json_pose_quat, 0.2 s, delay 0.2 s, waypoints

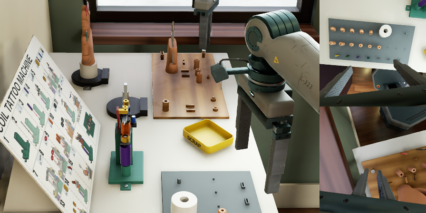R 345 -617 59, 0 0 -100, 59 81 0, 27. L 528 195 178, 0 0 -100, 0 -100 0, 128. Base. Camera 914 925 767, -23 -83 -50, -97 25 1
{"right": {"position": [0.345, -0.617, 0.059], "rotation": [0.001, 0.308, 0.951, 0.000], "gripper": 0.027}, "left": {"position": [0.528, 0.195, 0.178], "rotation": [0.001, -1.000, -0.001, 0.001], "gripper": 0.128}, "base": [0.000, 0.000, 0.000]}

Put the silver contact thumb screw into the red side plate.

{"right": {"position": [0.345, -0.616, 0.055], "rotation": [0.003, 0.308, 0.951, 0.000]}}
